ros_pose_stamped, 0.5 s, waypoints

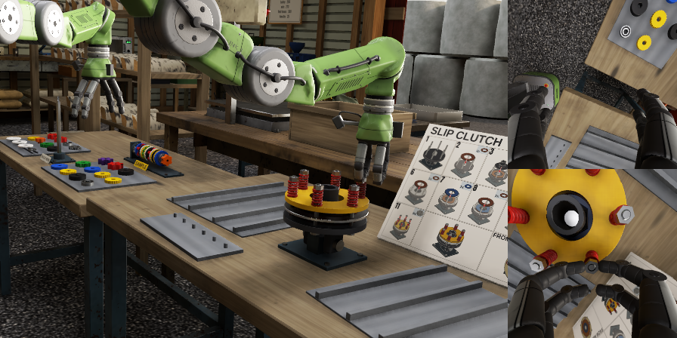R 607 -406 977, -1 0 -100, 98 22 -1, 15, tips 18 -16 131, 18 15 131, -18 12 130, -18 -13 130. L 622 415 1036, 1 0 -100, 100 9 1, 126, tips 19 74 147, 18 -74 147, -18 -74 146, -18 74 147. Base. Camera -482 -799 1250, 83 52 -22, 54 -84 6
right_pose: {position: {x: 0.6073, y: -0.4062, z: 0.9773}, orientation: {x: -0.626, y: -0.780, z: 0.003, w: 0.002}}
right_gripper: {position: 0.0147}
right_thumb: {thumb_x: 0.0183, thumb_y: -0.0156, thumb_z: 0.1309}
right_index: {index_x: 0.0184, index_y: 0.0151, index_z: 0.1307}
right_middle: {middle_x: -0.0184, middle_y: 0.0120, middle_z: 0.1296}
right_ring: {ring_x: -0.0184, ring_y: -0.0131, ring_z: 0.1298}
left_pose: {position: {x: 0.6219, y: 0.4152, z: 1.0363}, orientation: {x: 0.675, y: 0.737, z: 0.002, w: 0.002}}
left_gripper: {position: 0.1261}
left_thumb: {thumb_x: 0.0185, thumb_y: 0.0736, thumb_z: 0.1468}
left_index: {index_x: 0.0184, index_y: -0.0741, index_z: 0.1468}
left_middle: {middle_x: -0.0184, middle_y: -0.0744, middle_z: 0.1464}
left_ring: {ring_x: -0.0184, ring_y: 0.0741, ring_z: 0.1467}
base: {forward: 0.0000, left: 0.0000, turn_left: 0.000}

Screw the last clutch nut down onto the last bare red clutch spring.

right_pose: {position: {x: 0.5920, y: -0.4019, z: 0.9773}, orientation: {x: -0.913, y: -0.408, z: 0.001, w: 0.000}}
right_gripper: {position: 0.0111}
right_thumb: {thumb_x: 0.0183, thumb_y: -0.0138, thumb_z: 0.1303}
right_index: {index_x: 0.0184, index_y: 0.0137, index_z: 0.1303}
right_middle: {middle_x: -0.0184, middle_y: 0.0115, middle_z: 0.1293}
right_ring: {ring_x: -0.0184, ring_y: -0.0133, ring_z: 0.1299}
left_pose: {position: {x: 0.6223, y: 0.4153, z: 1.0360}, orientation: {x: 0.675, y: 0.737, z: 0.002, w: 0.002}}
left_thumb: {thumb_x: 0.0183, thumb_y: 0.0728, thumb_z: 0.1476}
left_index: {index_x: 0.0184, index_y: -0.0734, index_z: 0.1470}
left_middle: {middle_x: -0.0184, middle_y: -0.0745, middle_z: 0.1463}
left_ring: {ring_x: -0.0184, ring_y: 0.0746, ring_z: 0.1462}
base: {forward: -0.0002, left: -0.0001, turn_left: 0.000}
